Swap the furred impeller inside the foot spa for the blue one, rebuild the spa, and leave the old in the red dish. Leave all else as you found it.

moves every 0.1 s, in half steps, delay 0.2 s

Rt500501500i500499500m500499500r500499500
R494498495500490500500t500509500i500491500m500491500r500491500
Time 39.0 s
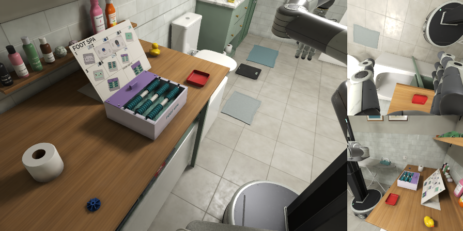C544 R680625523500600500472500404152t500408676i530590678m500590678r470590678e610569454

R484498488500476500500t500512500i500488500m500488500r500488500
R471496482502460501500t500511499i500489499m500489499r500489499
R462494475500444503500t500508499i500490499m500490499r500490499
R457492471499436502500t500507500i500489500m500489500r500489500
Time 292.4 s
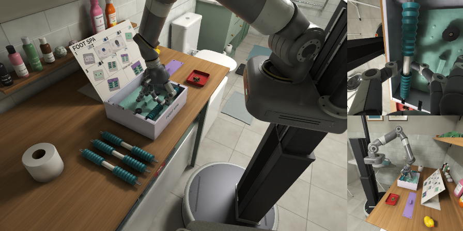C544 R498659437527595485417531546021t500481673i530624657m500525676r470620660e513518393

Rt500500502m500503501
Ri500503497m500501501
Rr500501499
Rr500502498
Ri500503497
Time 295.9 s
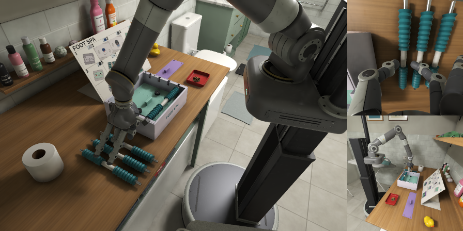C544 R463670387496600493451492413028t500473676i530624658m500525678r470625657e516515385

R503518500
hold
R499500502
R499500502
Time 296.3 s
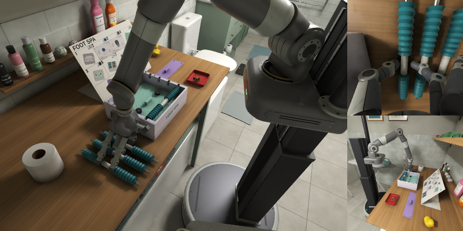C544 R463677387496600493451492413028t500473676i530624658m500525678r470625657e512521385

Rt500507501i500503497m500496501r500503497
Rm500491497
Rt500508500m500491497
Rt500506499m500491497r500503497
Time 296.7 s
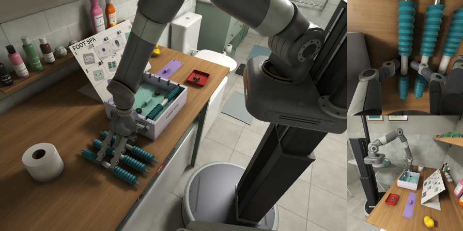C544 R462677387496600493451492413022t500477677i530624658m500522678r470626656e512521386

Rt500507499m500492497
Rt500510498m500491497
Rt500511498r500501499
Rt500512497
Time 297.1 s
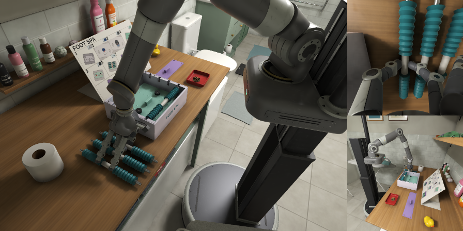C544 R462677387496600493451492413013t500481677i530624657m500517676r470628653e512521386

Rt500513495
Rt500513494m500491496
Rt500511494
hold
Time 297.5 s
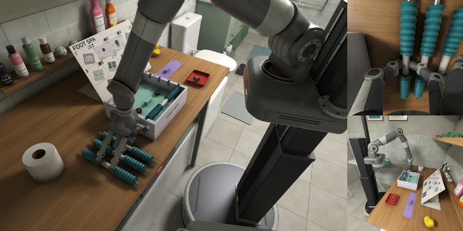C544 R462677387496600493451492413013t500484676i530624657m500520677r470629653e512521386

hold
R500474500
R500444500
R500414503500502500500
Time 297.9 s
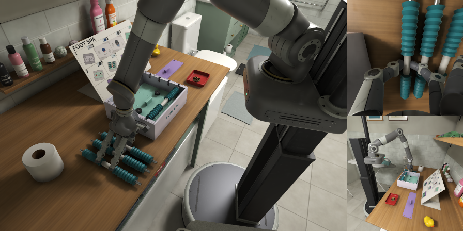C544 R462675387496600493451492413013t500486675i530624657m500521677r470629653e513520386

R502396511498506499500
R500394534496522502500e551430512
R501406563495538504500e548436523
R500424584492552504500e539450538
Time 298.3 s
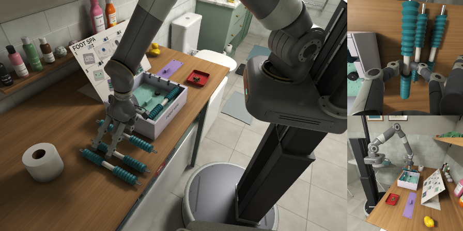C544 R462654390494600492445490417013t500486675i530624657m500521677r470629653e523505387

R500444599491562506500e530462544
R502462603491564509500e522470541
R501472600495564511500
R501482600496564512500
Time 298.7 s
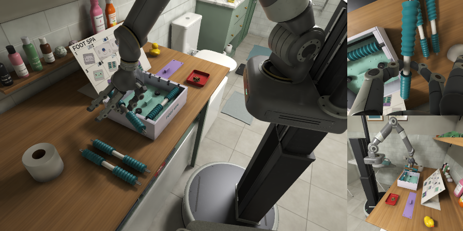C544 R462642408486599490418483445012t500486675i530624657m500521677r470629653e530497393

R501490600496564512500
R501496600499564512500
R503502598502564511500
R501512597503564512500e488512513
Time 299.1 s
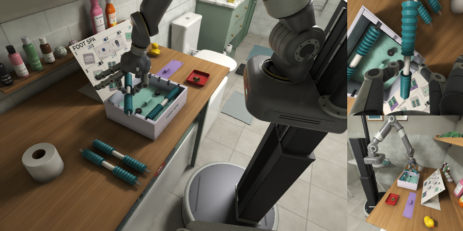C544 R462638431474596497404473492012t500486675i530624657m500521677r470629653e532493402

R500520592503560512500e479520515
R501530577506548509500e476524520
R500538554505536506500e474524528
R498542526502518504500e479522542
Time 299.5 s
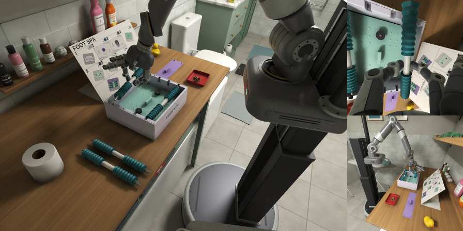C544 R463643454468594514415465539012t500486675i530625657m500521677r470629653e528497407

R498542506502504501500
R500528500
hold
hold
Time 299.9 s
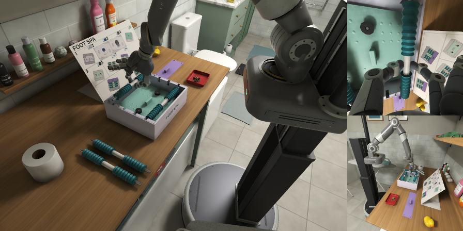C544 R463651458468593518419463546012t500486675i530625657m500521677r470629653e525501415

hold
hold
R501512498
R502522497499500502500e516504593
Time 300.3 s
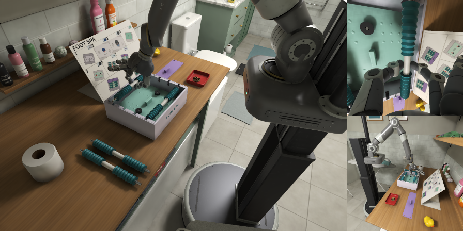C544 R462651458468593518419463546012t500486675i530625657m500521677r470629653e525501416

R502528501e521512617
R499528504e515520595
R498526499
R498520496
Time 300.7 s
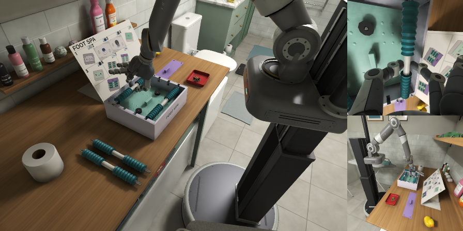C544 R463656458467593518419463546013t500486675i530625657m500521677r470629653e527503430

hold
R500502503
hold
hold
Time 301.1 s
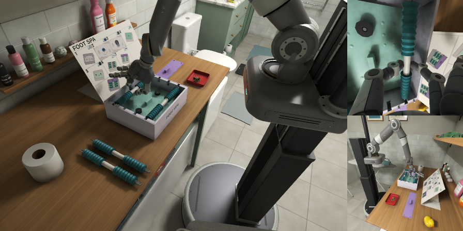C544 R463660457467593518419463546013t500486675i530625657m500521677r470629653e527506439

Rt500495500i500503497m500505500
Rt500493500m500504499
Rt500494499
Rt500495500i500503497m500505500
